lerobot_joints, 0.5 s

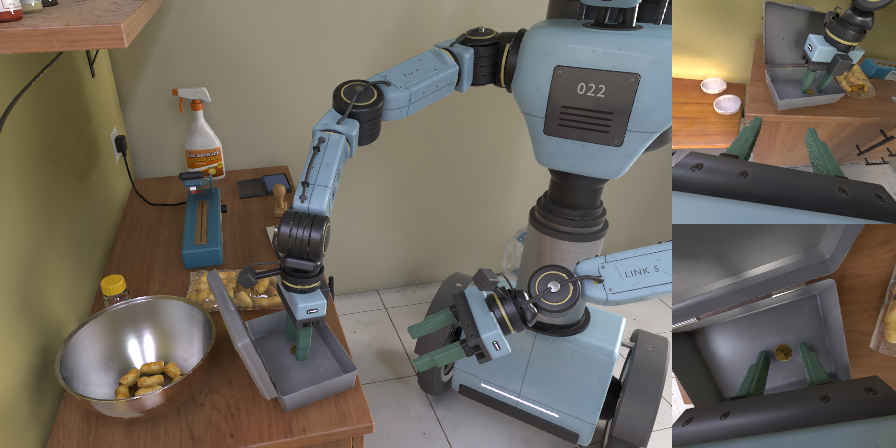R joints 80 27 -106 48 92 -65 58, 603 -303 18, 9 -6 -99, -58 -82 0, 42. L joints 72 15 -103 76 29 -11 50, 557 -101 74, 48 -74 -48, -84 -54 -1, 60. Torso joints 54. Camera 1113 117 613, -73 -48 -49, -55 84 -1
{"right_j1.pos": 79.7, "right_j2.pos": 27.1, "right_j3.pos": -106.1, "right_j4.pos": 47.6, "right_j5.pos": 91.9, "right_j6.pos": -65.1, "right_j7.pos": 57.8, "right_grip.pos": 38, "left_j1.pos": 71.7, "left_j2.pos": 14.7, "left_j3.pos": -103.1, "left_j4.pos": 76.5, "left_j5.pos": 29.2, "left_j6.pos": -11.5, "left_j7.pos": 49.8, "left_grip.pos": 55, "t1.pos": 54.0}

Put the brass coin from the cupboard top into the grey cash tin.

{"right_j1.pos": 82.2, "right_j2.pos": 27.7, "right_j3.pos": -108.3, "right_j4.pos": 49.6, "right_j5.pos": 93.7, "right_j6.pos": -65.6, "right_j7.pos": 58.6, "right_grip.pos": 38, "left_j1.pos": 71.3, "left_j2.pos": 14.6, "left_j3.pos": -103.0, "left_j4.pos": 76.1, "left_j5.pos": 29.0, "left_j6.pos": -11.3, "left_j7.pos": 49.7, "left_grip.pos": 55, "t1.pos": 56.6}
